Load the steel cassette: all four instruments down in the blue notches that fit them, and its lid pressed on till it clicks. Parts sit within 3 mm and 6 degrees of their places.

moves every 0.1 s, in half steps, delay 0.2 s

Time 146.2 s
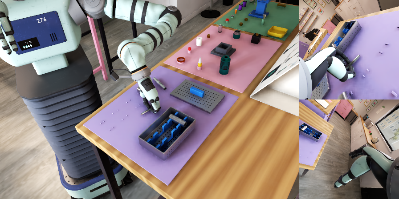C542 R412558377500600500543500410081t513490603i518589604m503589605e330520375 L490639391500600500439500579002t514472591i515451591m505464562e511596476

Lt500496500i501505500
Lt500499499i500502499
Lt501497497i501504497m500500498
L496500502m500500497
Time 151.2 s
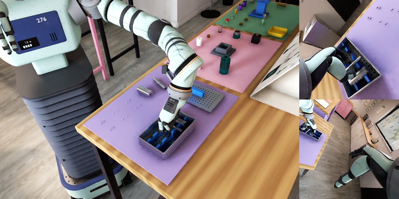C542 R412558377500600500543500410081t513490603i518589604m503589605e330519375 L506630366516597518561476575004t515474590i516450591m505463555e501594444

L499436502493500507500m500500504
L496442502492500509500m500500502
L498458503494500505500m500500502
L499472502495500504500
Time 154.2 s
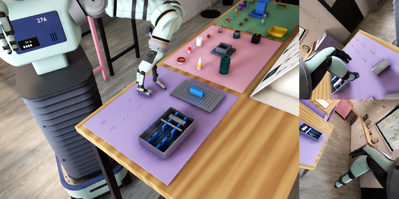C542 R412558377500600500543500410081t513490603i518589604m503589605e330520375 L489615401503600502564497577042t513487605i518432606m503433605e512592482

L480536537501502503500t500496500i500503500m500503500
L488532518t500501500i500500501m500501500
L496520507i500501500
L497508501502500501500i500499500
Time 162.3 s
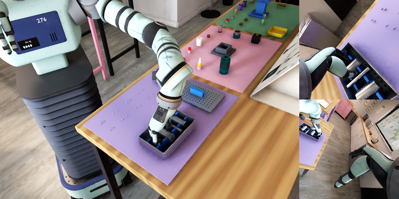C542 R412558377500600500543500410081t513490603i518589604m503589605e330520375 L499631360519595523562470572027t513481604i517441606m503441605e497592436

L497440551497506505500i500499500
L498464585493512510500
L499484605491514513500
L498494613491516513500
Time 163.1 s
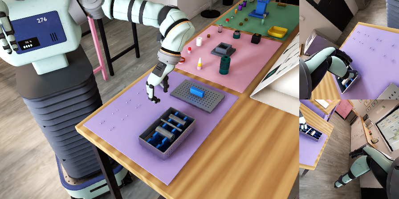C542 R412558377500600500543500410081t513490603i518589604m503589605e330520375 L499616389513598511574483565028t513481604i517440606m503440605e511589466

L496500609493514514500e496494609
L496506601494514513500e489494599
L496522577496512509500
L498536549498508506500
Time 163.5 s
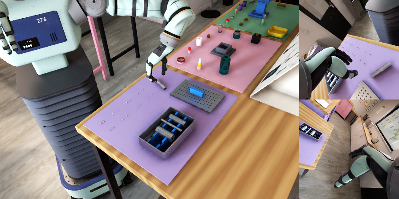C542 R412558377500600500543500410081t513490603i518589604m503589605e330520375 L497616413505600502582495557028t513481604i517440606m503440605e512589492

L498532525
L497522508
L497510501
L499502502
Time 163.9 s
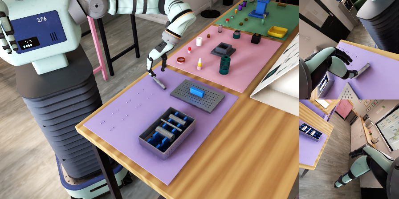C542 R412558377500600500543500410081t513490603i518589604m503589605e330520375 L497623424500600499585500552028t513481604i517440606m503440605e509592505

L498498503
hold
hold
hold
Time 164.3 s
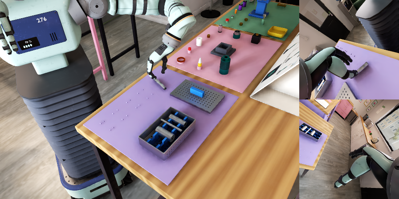C542 R412558377500600500543500410081t513490603i518589604m503589605e330520375 L497624424500600500585500552028t513481604i517440606m503440605e509593505

L499514502t500498500i500503499m500501500
L501530503t500493499i500506499m500502500
L501536503t500498500i500503500m500501500
L499534502t500493499i500505499m500503499
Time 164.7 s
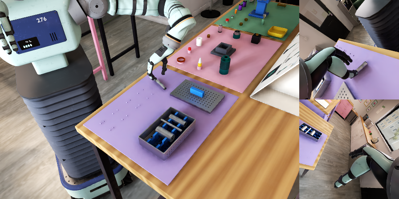C542 R412558377500600500543500410081t513490603i518589604m503589605e330520375 L497627425500600500585500552027t513480604i517441605m503441605e508594505

L499524502t500502500i501498500m500501500
L497514501
L497506501t500504501m500499501
Lm500499500
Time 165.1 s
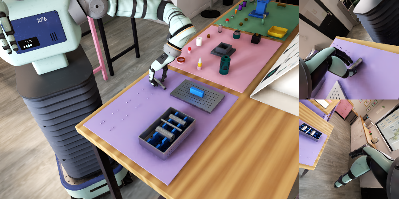C542 R412558377500600500543500410081t513490603i518589604m503589605e330520375 L498634425500600500585500552020t513476604i518445605m503443605e507599505

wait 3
L499498502t500495500i500504500m500505500
L497500501
Lt500495500i500504500m500505500
Lt500494499i500504500m500505500
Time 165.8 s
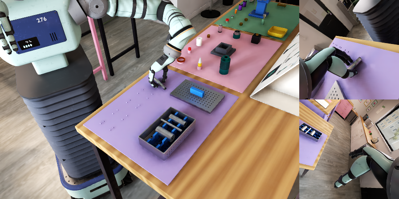C542 R412558377500600500543500410081t513490603i518589604m503589605e330520375 L498635425500600500585500552024t513479605i518442605m503442605e507600505

L497500501t500493499i500504500m500505500
Li500504500m500505500
Lt500493499i500504500m500505500
Lt500493499i500504500m500505500
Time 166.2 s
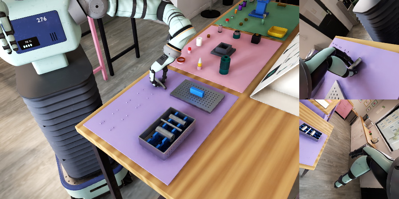C542 R412558377500600500543500410081t513490603i518589604m503589605e330520375 L498635425501600500585500552016t513477605i518448605m503449605e507600505

Lt500493499i500505500m500505500
Lt500497499i500505500m500500499
Li500505500
Lt500493498i499501499m500502499
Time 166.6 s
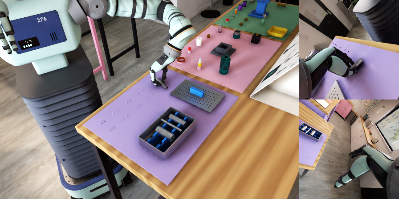C542 R412558377500600500543500410081t513490603i518589604m503589605e330520375 L498635425501600500585500552009t513475605i518453605m503454606e507600505

L499494502t501489497i499503498m500505499
L499486502t501485496i499506497
L497480501m501505498
L496476502i499508497
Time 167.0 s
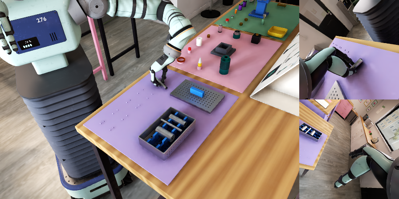C542 R412558377500600500543500410081t513490603i518589604m503589605e330520375 L498635425500600500585500552008t513475605i518454606m503454605e507599505

L496464502t501488497m501506497
L496450499
L497436491
L497430476501498503500
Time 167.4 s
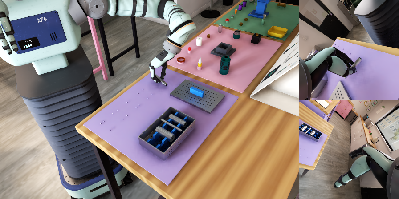C542 R412558377500600500543500410081t513490603i518589604m503589605e330520375 L498629425500600500585500552007t513473605i517453606m504454606e508596505

L494450445497492505500e513494449
L493476418494488505500e510522425
L493490403493488507500e505532414
L491496400493486507500
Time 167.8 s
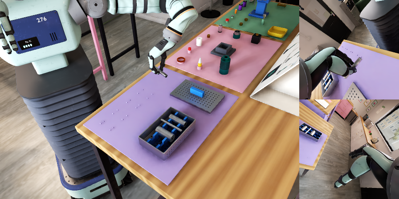C542 R412558377500600500543500410081t513490603i518589604m503589605e330520375 L498618420499600500584501554007t513473605i517453606m504454606e511589499

L490496401493486507500
L490496401491486506500
L489498398491486506500t499488496
L489498398491486506500
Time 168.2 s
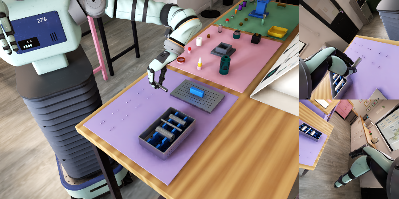C542 R412558376500600500543500410081t513490603i518589604m503589605e330520375 L496616396493600495578509562007t513473605i517453606m504454606e511595479

L491498400492486504500
L490498401492486504500
L491502407491486506500
L491510417492486504500
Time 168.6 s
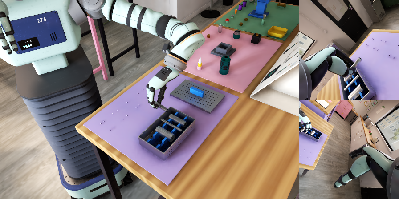C542 R412558377500600500543500410081t513490603i518589604m503589605e330520375 L495616373488599489571516569007t513473605i517454605m504454606e507598460

L492524441494490501500
L494536467496496499500
L497532486
L499522497
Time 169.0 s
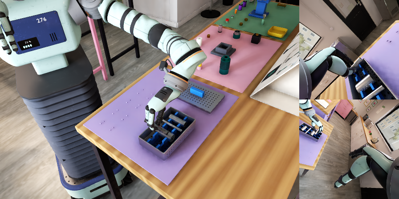C542 R412558376500600500543500410081t513490603i518589604m503589605e330519375 L494619355485598484564521574007t513473605i517454605m503454606e501599446

hold
L496500502
hold
hold
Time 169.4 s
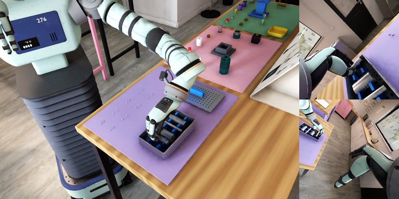C542 R412558377500600500543500410081t513490603i518589604m503589605e330519375 L494624353485597483564522574007t513473605i517454605m504454606e499602444

hold
L499504502498504499500
L496510502498508499500
L496512502498506499500
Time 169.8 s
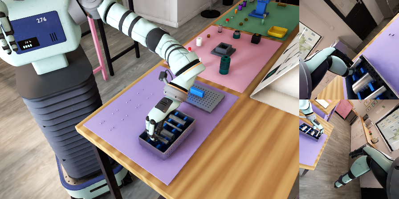C542 R412558377500600500543500410081t513490603i518589604m503589605e330519375 L494625353486598483564522574007t513473605i517454605m504454606e499602444

L496514502500504500500
L496512502500502500500
L497508501t500489497i500507497m500507497
hold
